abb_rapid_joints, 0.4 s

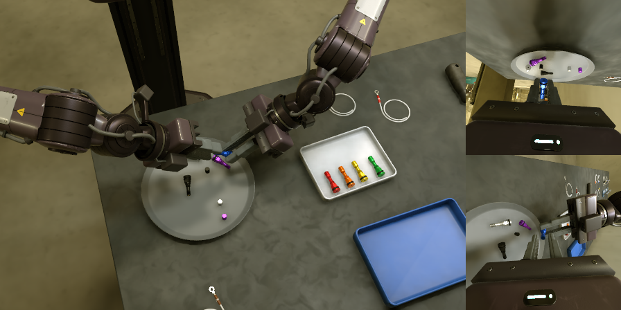R joints 59 43 -71 107 -53 5 154, 440 29 101, -1 74 -68, 18 67 72, 20. L joints 63 59 -84 107 -42 18 46, 440 70 71, 0 -77 -64, 100 0 0, 15. Torso joints 724. Base. Camera 837 -70 824, -45 17 -88, 32 95 1
T_ROB_R: MoveAbsJ [58.8,42.7,-71.4,106.7,-53.2,4.5,154.0], vmax, fine, tool0;
T_ROB_R: g_MoveTo 19.9;
T_ROB_L: MoveAbsJ [63.5,59.1,-84.0,107.5,-42.2,18.1,45.6], vmax, fine, tool0;
T_ROB_L: g_MoveTo 14.6;
Set_torso [724.3];
Set_base [0.0,0.0,0.0];

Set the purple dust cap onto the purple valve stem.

T_ROB_R: MoveAbsJ [63.6,41.4,-72.3,105.3,-59.1,3.8,152.4], vmax, fine, tool0;
T_ROB_L: MoveAbsJ [66.2,58.7,-85.0,106.9,-45.5,17.2,40.4], vmax, fine, tool0;
T_ROB_L: g_MoveTo 0.0;
Set_base [0.1,0.0,0.0];
